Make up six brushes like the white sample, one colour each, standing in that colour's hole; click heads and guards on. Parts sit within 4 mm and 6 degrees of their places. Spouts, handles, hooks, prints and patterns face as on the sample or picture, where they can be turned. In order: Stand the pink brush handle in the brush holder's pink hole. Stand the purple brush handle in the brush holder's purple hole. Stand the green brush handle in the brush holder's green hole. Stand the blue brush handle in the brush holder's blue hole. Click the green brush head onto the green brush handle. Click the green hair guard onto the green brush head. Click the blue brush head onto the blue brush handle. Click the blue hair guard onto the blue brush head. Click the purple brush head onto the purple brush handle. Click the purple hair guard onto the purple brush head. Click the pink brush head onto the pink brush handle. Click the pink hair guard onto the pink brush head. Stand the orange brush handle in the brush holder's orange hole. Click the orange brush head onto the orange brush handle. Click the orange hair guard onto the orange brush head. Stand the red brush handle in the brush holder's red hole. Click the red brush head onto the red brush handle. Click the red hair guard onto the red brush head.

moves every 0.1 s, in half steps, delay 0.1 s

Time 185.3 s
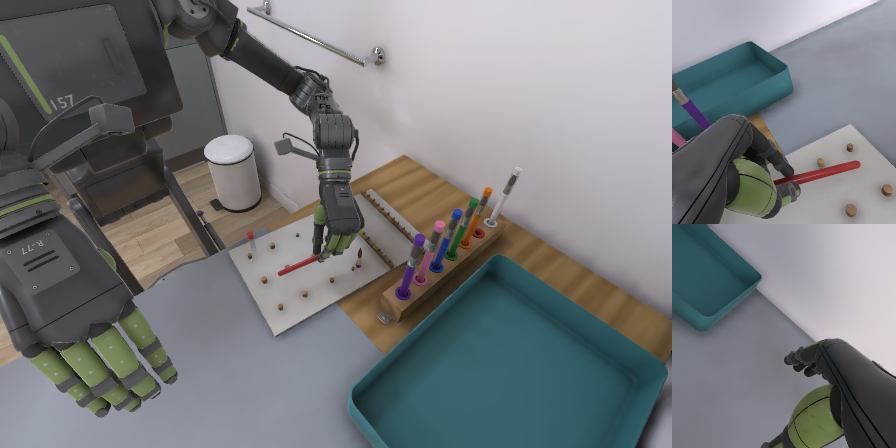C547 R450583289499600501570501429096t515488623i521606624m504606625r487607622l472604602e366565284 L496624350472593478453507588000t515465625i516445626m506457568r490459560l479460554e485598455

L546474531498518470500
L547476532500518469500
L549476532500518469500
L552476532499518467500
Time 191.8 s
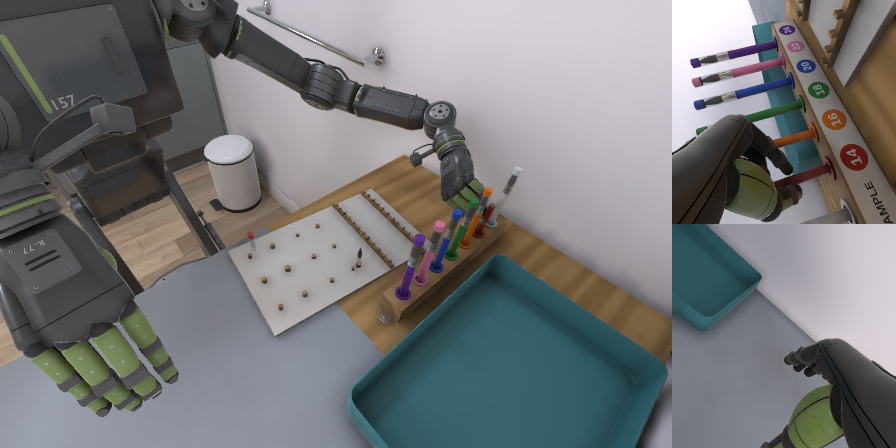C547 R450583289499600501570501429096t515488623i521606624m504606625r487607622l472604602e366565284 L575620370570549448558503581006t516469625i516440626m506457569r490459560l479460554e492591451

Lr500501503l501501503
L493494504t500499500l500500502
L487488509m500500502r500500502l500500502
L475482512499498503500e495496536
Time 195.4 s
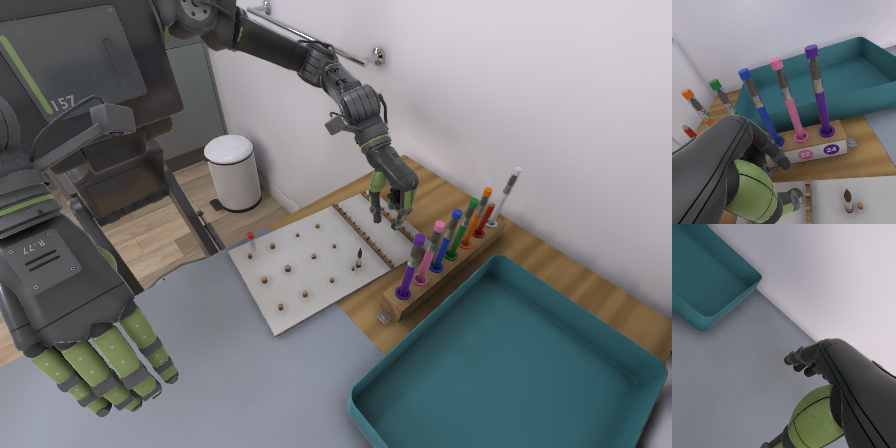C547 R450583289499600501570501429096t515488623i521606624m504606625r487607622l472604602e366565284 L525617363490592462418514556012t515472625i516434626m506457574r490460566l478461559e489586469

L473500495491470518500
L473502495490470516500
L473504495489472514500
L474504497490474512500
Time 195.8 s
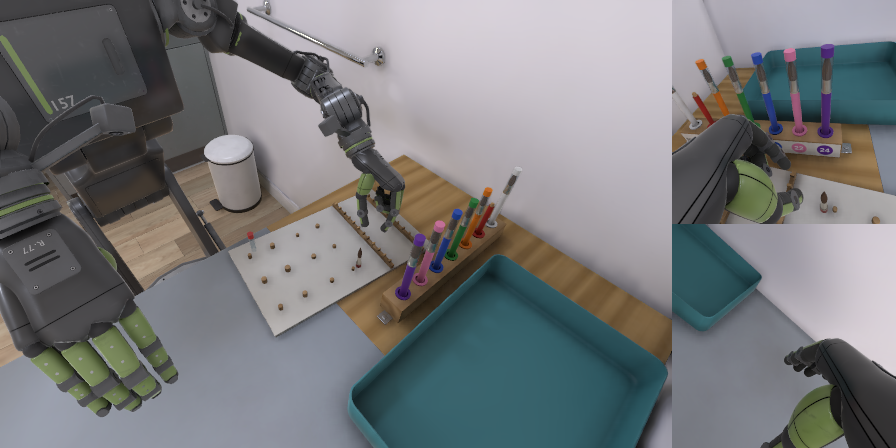C547 R450583289499600501570501429096t515488623i521606624m504606625r487607622l472604602e366565284 L520618362488587453406506534012t515472625i516434626m506457574r490460566l478461559e485593467

L476506496492478511500
L480510496493484508500
L490514498496492504500
L496512500
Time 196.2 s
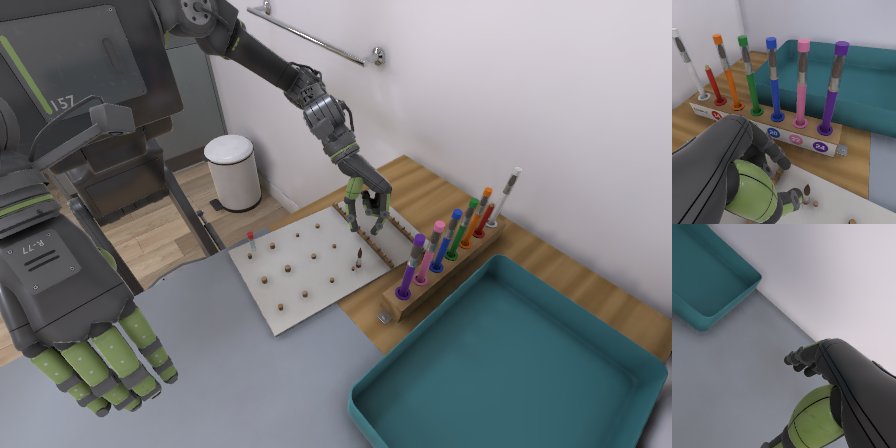C547 R450583289499600501570501429096t515488623i521606624m504606625r487607622l472604602e366565284 L515619360490583445402500518012t515472625i516434626m506457574r490460566l478461559e480600465

L498504501
hold
hold
hold
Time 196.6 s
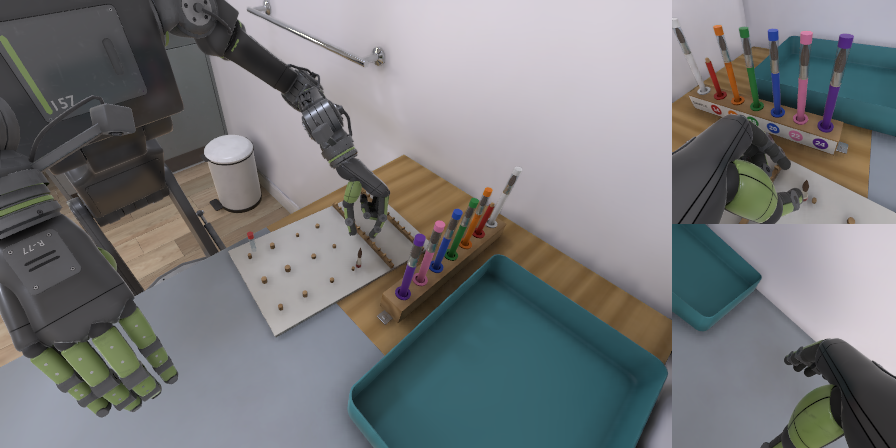C547 R450583289499600501570501429096t515488623i521606624m504606625r487607622l472604602e366565284 L515621360490582444401499517012t515472625i516434626m506457574r490460566l479461559e479600465

L497504495
L494514487
L492526479e495514480
L493536477e492516479
L496540482
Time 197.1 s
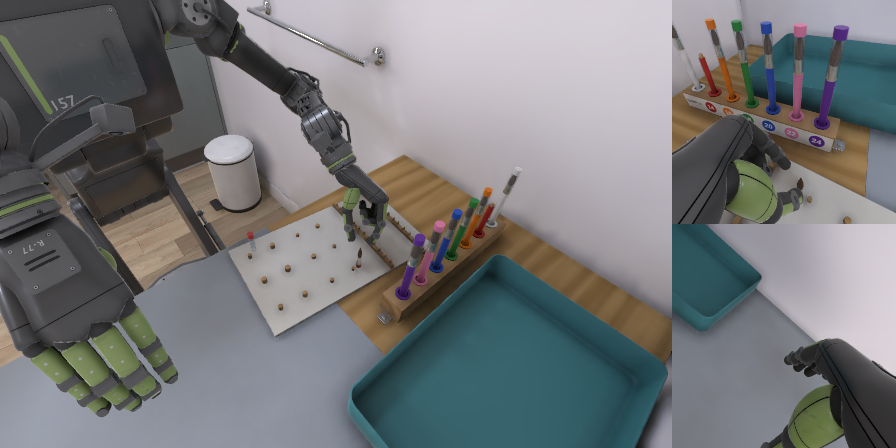C547 R450583289499600501570501429096t515488623i521606624m504606625r487607622l472604602e366565284 L514624358490582444401499517012t515472625i516434626m506457574r490460566l478461559e479602463

L496540491
L496536497
L498528501t500497499i500502499
L498518501t500493498i500506498m500500499
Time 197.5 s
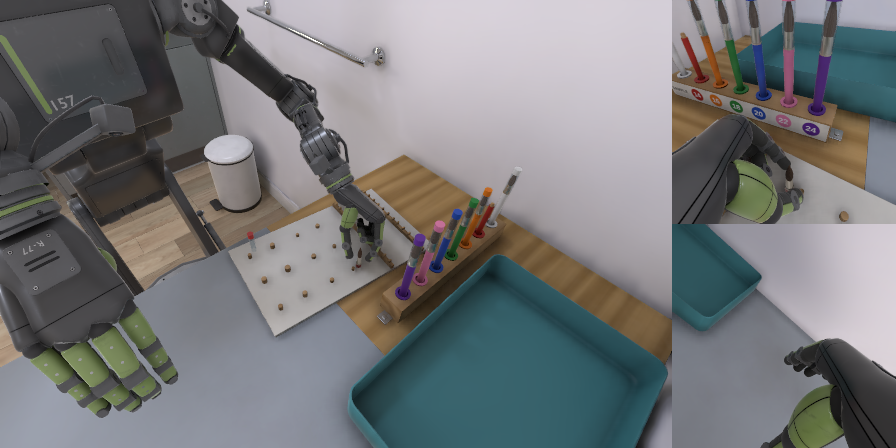C547 R450583289499600501570501429096t515488623i521606624m504606625r487607622l472604602e366565284 L514634355490582444401499517012t515472625i516434626m506457574r490460566l478461559e476606460

L498508501t500499500i499500500m500500501
L498502501500498500500t500497500i500503500m500499500
L498500501t501494499i501506499m500500497r500499498l501499498
Lt501489497i502511497r500500497
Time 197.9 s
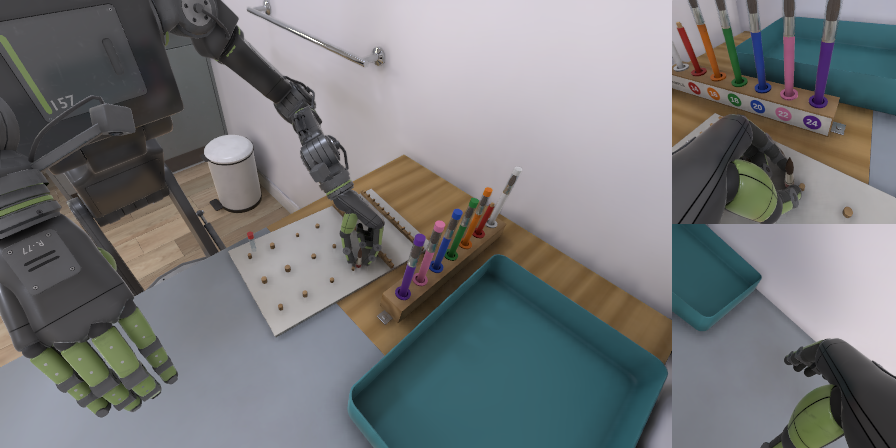C547 R450583289499600501570501429096t515488623i521606624m504606625r487607622l472604602e366565284 L514637355490582444401499517007t515469624i515437625m506457574r490460566l478461559e474607460

Lt500503501i500498501m500500501r500500501l500500501
Li499494502m500500502
Lt499507502i499493502m500500502
Lt499503500i499498500m500500501
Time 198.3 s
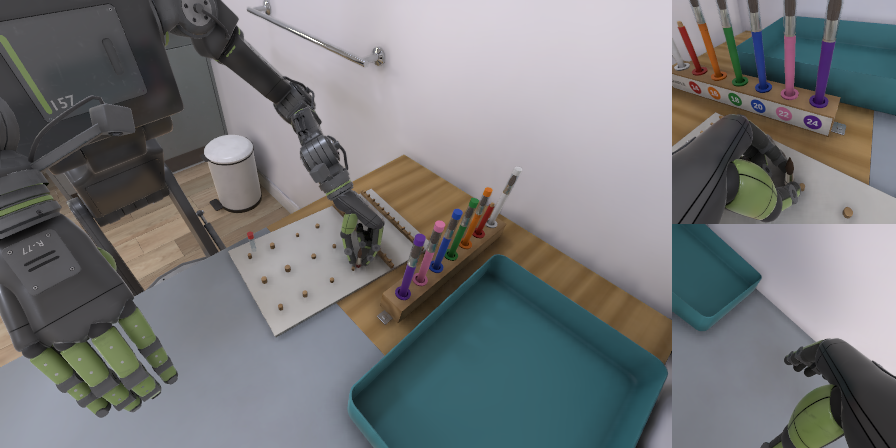C547 R450583289499600501570501429096t515488623i521606624m504606625r487607622l472604602e366565284 L514637355490582444401499516004t515467624i516439625m506457573r491460565l479461559e474607460

Lt500500499
Lt500499500
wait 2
L501498502500502500500t500494500i501505500
L501496502
Lt500494499
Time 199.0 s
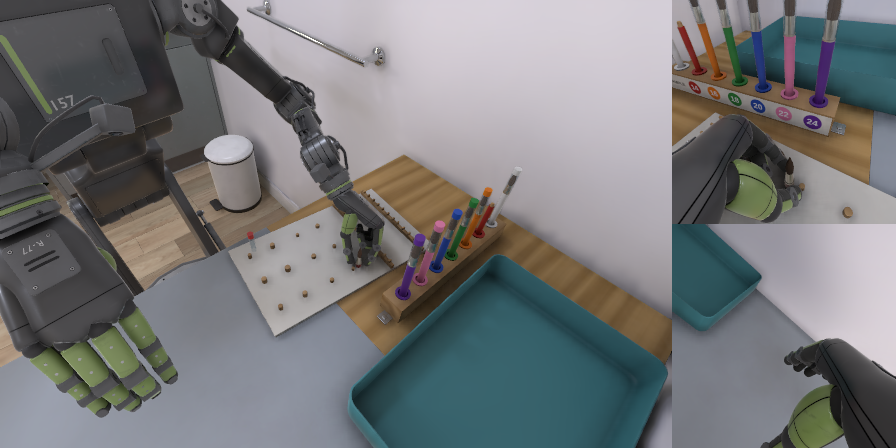C547 R450583289499600501570501429096t515488623i521606624m504606625r487607622l472604602e366565284 L514637355489582444401499517006t515468625i515438625m506456574r490460566l479461560e474607460

L498498501t500494500i500505500
Lt500497500i500503500
Lt500496499i500504499r500500499l500500499
Lt501492497i502508497m500500497r500500497l501500497
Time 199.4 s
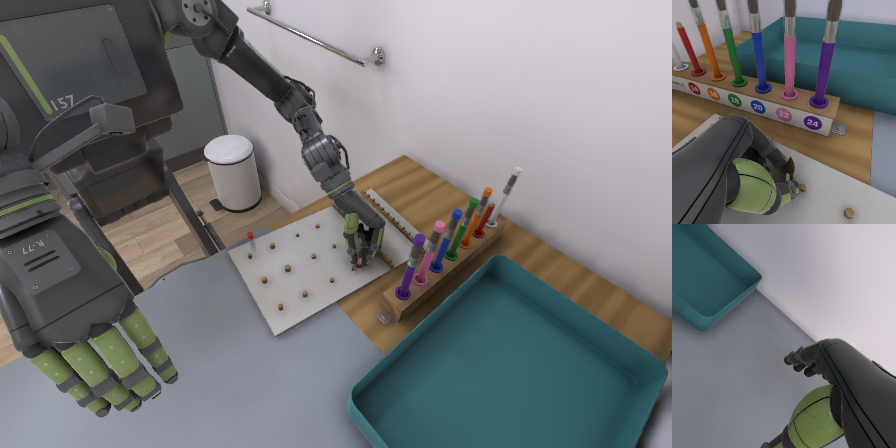C547 R450583289499600501570501429096t515488623i521606624m504606625r487607622l472604602e366565284 L514637355489582444401499517000t515463625i516442626m506456574r490460566l479461560e475606460

Lt501492496
L498490501t501489497i502510497m500500497r500500497l501499497
L498476501i501510497m500500497r500500497l501499497
L504456503499498498500m500500497
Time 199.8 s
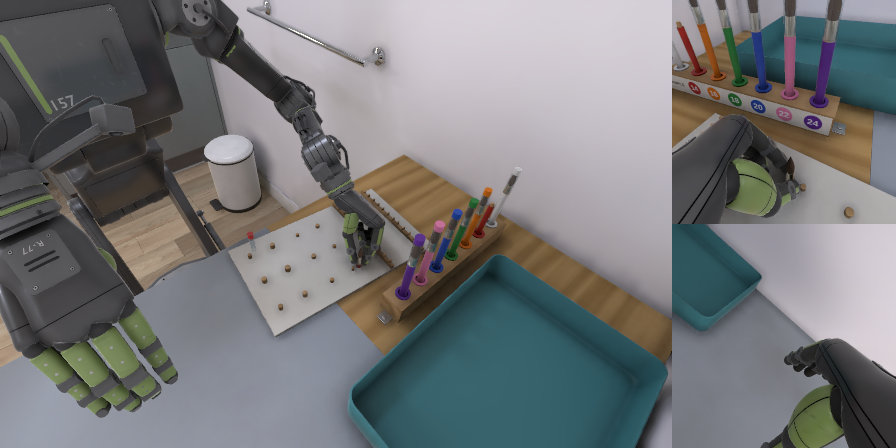C547 R450583289499600501570501429096t515488623i521606624m504606625r487607622l472604602e366565284 L514637355489583445401499517000t515463624i517443626m506456571r491460563l479461557e475606460

L512442507499494498500t501492497i501508497m500500497r500500497l500500498
L533440517500486500500t500494498i500506498m500500497l500500498e525480497
L553444525500478500500r499499498l499499499e526480494
L564450531500472500500i501506498e520484490
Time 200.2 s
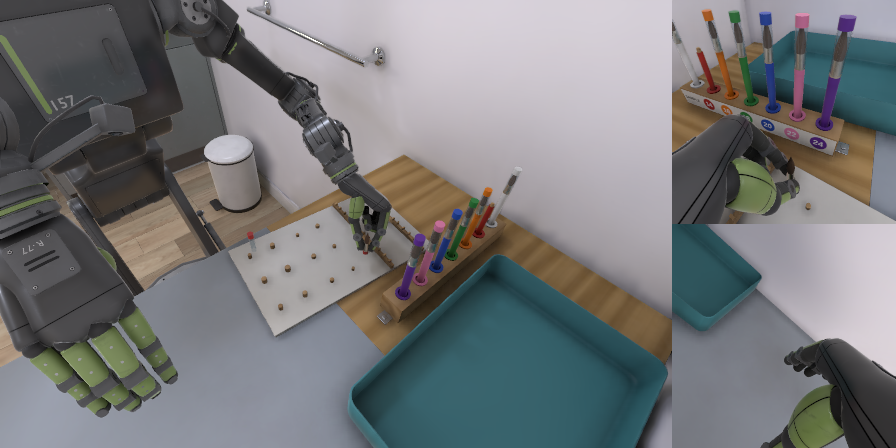C547 R450583289499600501570501429096t515488623i521606624m504606625r487607622l472604602e366565284 L518626357493582444401499512000t515462625i516443626m507456567r491460560l479460554e478603460

L567454532500470500500t501494498r499498500e518488487
L568456533500470500500e519488484
L570460533500470500500e521486483
L572460533500470500500
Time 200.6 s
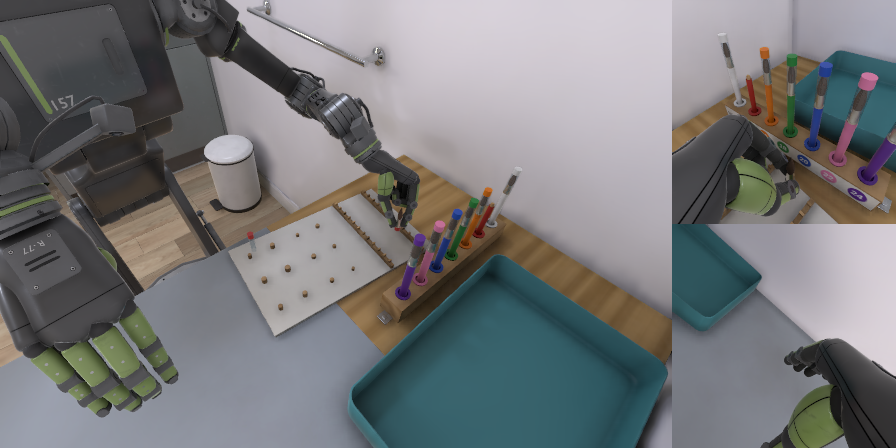C547 R450583289499600501570501429096t515488623i521606624m504606625r487607622l472604602e366565284 L533616364505582444401499490000t515463625i516443626m507456566r490458559l478459553e483600458

L571462534500470500500
L571462532500470500500
L571464527502470499500
L573466522502468499500
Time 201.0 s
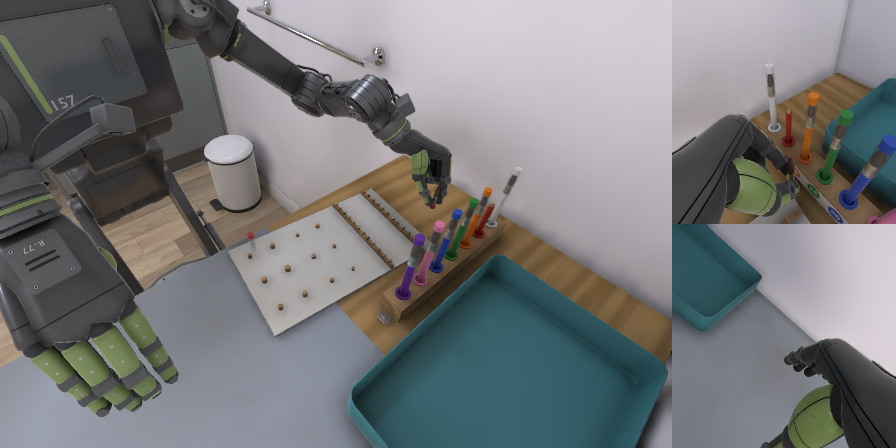C547 R450583289499600501570501429096t515488623i521606624m504606625r487607622l472604602e366565284 L550608371517583446406498467000t515463624i516443626m507456566r490458559l478459553e487597453

L572468516499468498500
L569474508499470498500
L566480499500470500500t501492498i501508498
L553494481502476499500t501491497i501509497m500499499r500500499l501500499
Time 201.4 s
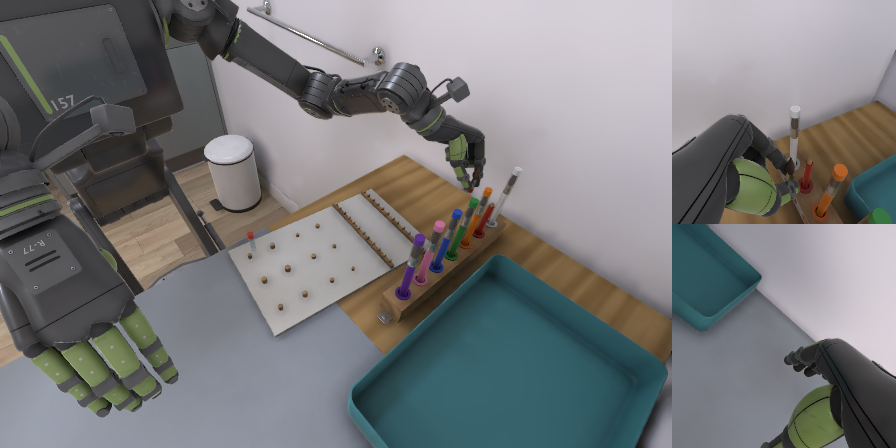C547 R450583289499600501570501429096t515488623i521606624m504606625r487607622l472604602e366565284 L568602375529583452416499446000t515463624i516443626m507456566r490458559l478459553e492593443

L538506468501484497500t501489497i501510497m500499498r500499498
L517514476t502488496i502511496m500499498l500499498
L504512489t502487496i502512496m500500498r500499498e502498490
L497506499t502490497i502511496e503498501
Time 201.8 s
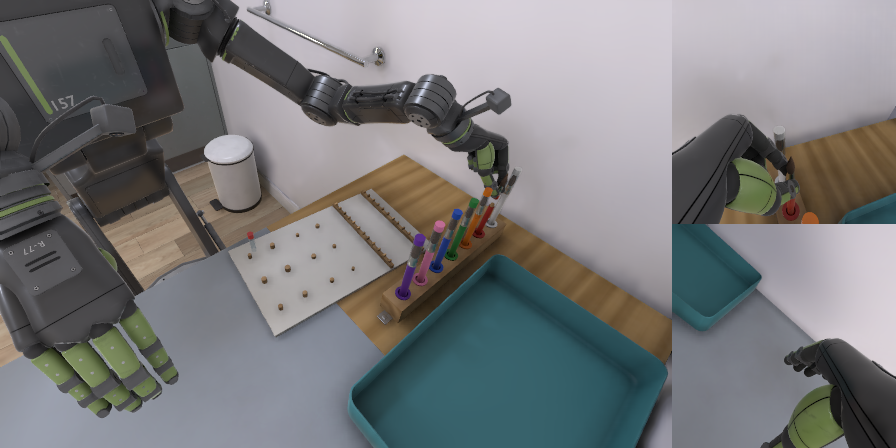C547 R450583288499600501570501429096t515488623i521606624m504606625r487607622l472604602e366565284 L577603370535583457423499436000t515462624i516443626m507455565r490457558l478459552e495590431

L497500504t501493498i501507498
Lt501494498i501506498m500500501r500500501l501501501
Lm500500502r500501502l501501502
hold
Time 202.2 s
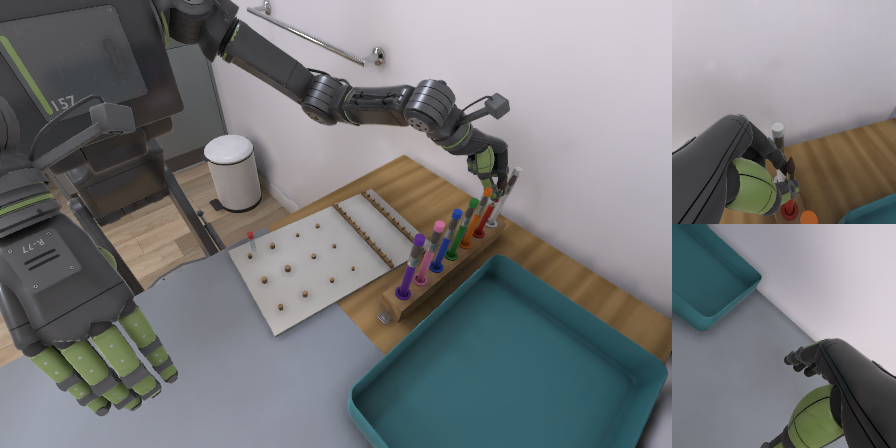C547 R450583289499600501570501429096t515488623i521606624m504606625r487607622l472604602e366565284 L577604370536583456423499436000t515462625i516443626m507455564r490457557l478458551e495590432

L495502498m500501502
L493506499499500498500
L493508499
L496506500
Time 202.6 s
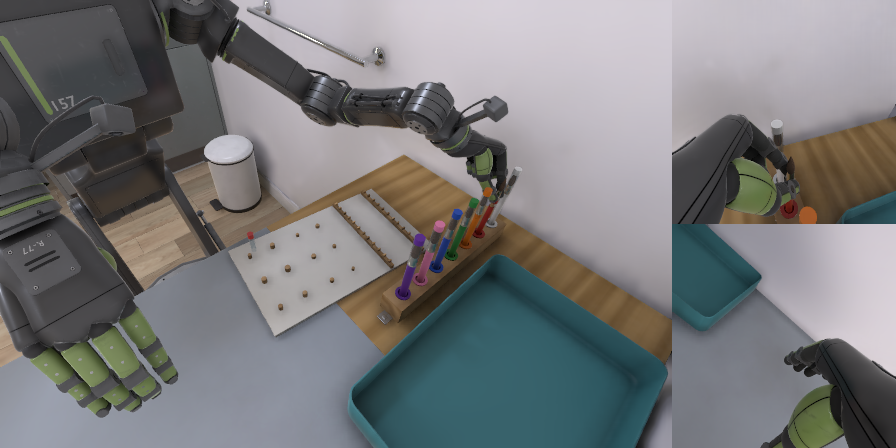C547 R450583289499600501570501429096t515488623i521606624m504606625r487607622l472604602e366565284 L577605370536583456423499436000t515463624i516443626m507456566r490458559l479459553e494591432

L498506501
L498508501
Lt500493498i501507498
Lt500492497i501508497m500499499
